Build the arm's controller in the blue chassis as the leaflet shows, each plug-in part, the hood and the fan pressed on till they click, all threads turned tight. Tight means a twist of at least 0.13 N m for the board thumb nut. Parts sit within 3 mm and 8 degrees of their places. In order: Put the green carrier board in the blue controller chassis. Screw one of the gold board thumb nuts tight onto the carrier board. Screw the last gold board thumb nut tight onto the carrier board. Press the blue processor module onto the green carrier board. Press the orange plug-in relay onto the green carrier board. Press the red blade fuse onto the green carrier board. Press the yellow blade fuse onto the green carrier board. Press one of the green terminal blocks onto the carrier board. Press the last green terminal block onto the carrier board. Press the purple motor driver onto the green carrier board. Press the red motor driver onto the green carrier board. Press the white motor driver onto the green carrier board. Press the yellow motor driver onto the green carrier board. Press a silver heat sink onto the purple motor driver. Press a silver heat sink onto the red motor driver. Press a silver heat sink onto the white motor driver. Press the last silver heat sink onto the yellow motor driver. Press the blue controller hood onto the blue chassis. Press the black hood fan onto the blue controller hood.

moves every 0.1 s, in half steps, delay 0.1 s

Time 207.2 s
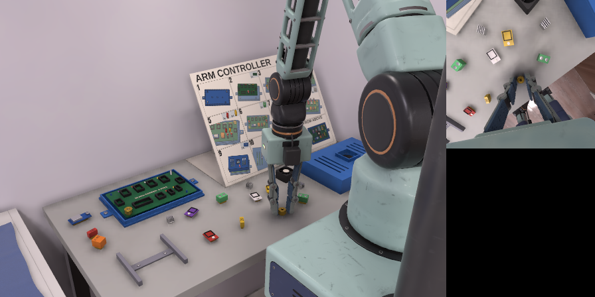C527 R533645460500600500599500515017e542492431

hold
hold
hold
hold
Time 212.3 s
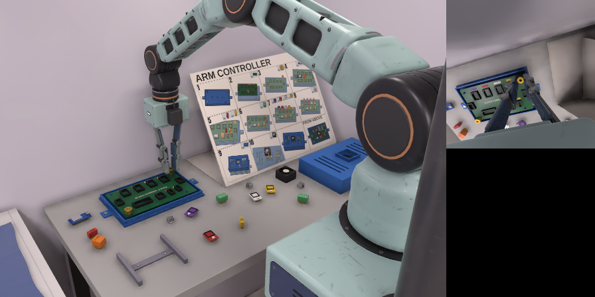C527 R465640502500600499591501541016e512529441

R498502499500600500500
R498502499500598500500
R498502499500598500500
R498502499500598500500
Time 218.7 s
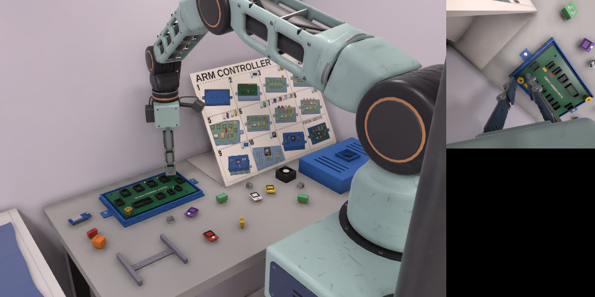C527 R465641502499600499515499401026e503529435

R498500499500494500500
R500500500500482500500
R500500500500456500500
R500500500500424500500e518500513
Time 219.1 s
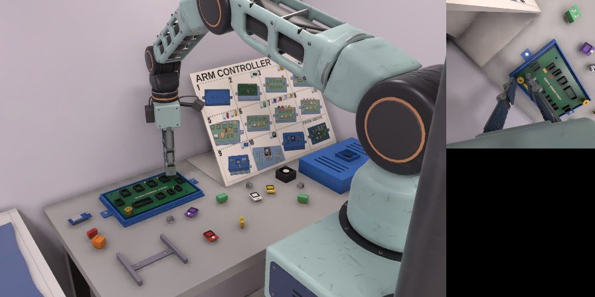C527 R465641502500600499531499405026e504529436

R500500500500402500500
R502500501500394500500
R500502500500394500500
R500502500500394500500
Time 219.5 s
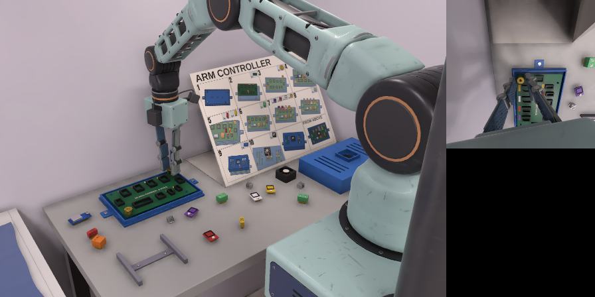C527 R465641502500600499589500454026e508529438

R500500500500396500500
R502500501500396500500
R500500500500396500500
R501500498500396500500
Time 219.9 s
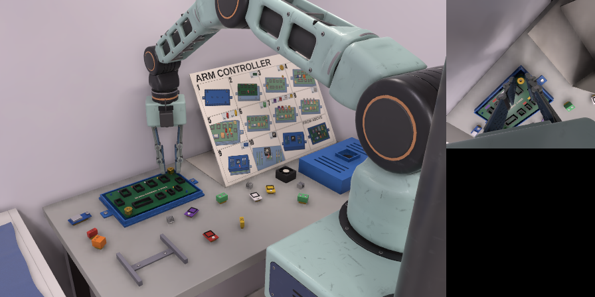C527 R465641502500600499595500531026e512530441

R501500498500394500500
R502502501500394500500
R500502500500396500500
R500500500500396500500
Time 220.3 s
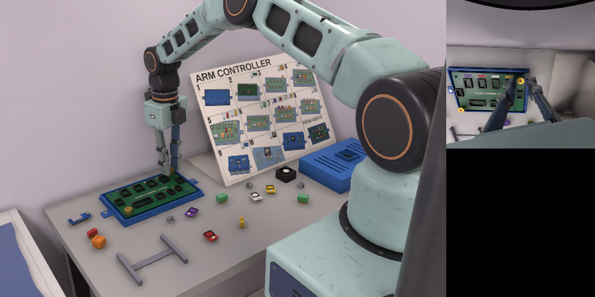C527 R465641502500600499544501590026e515531443

R500500500500392500500e523510513
R502500501500394500500
R502500501500418500500
R500502500500460500500
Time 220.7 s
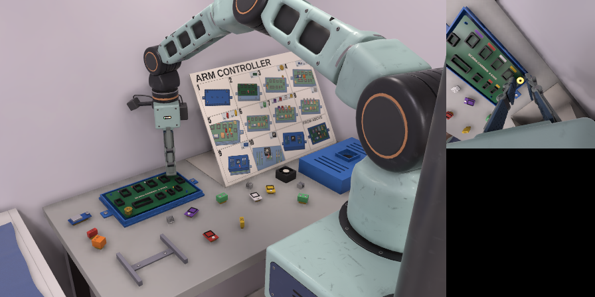C527 R465641502500600499477501597026e519532445

R498500499
hold
R500500500500502500474
hold
